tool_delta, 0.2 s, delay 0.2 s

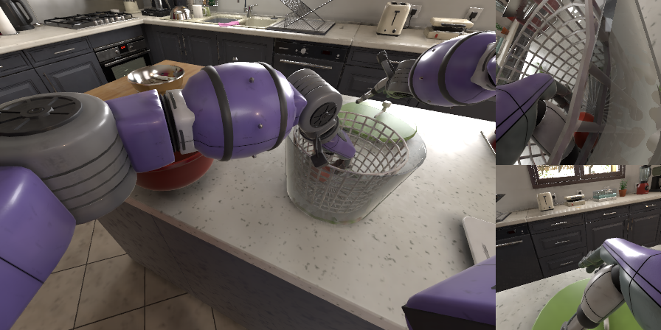R 414 300 670, -21 74 64, 87 -15 47, 96, tips 15 -12 123, 21 106 124, 4 106 125, -13 107 122. L 165 338 348, -14 95 26, -97 -8 -23, 68, tips 15 -5 124, 24 -88 125, 6 -88 125, -10 -40 66. Camera 390, 0 68 73, 100 0 0

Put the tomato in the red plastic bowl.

R500500500t500500500 L500500500500500500467t500488500i500512500m500511500r500500500
